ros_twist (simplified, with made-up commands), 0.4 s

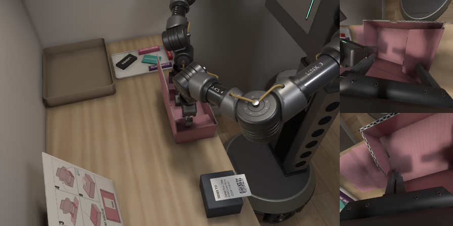R 494 -98 837, 13 -2 -99, 14 99 0, 2. L 496 44 906, -6 -41 -91, 14 90 -41, 109. Camera 714 779 1770, -13 -64 -76, -97 24 -3

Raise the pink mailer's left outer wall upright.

right_twist: {linear: {x: -0.001, y: -0.001, z: -0.001}, angular: {x: 0.00, y: 0.00, z: 0.00}}
right_gripper: {position: 0.000}
left_twist: {linear: {x: 0.018, y: 0.100, z: 0.117}, angular: {x: -0.36, y: 0.06, z: 0.00}}
left_gripper: {position: 0.110}
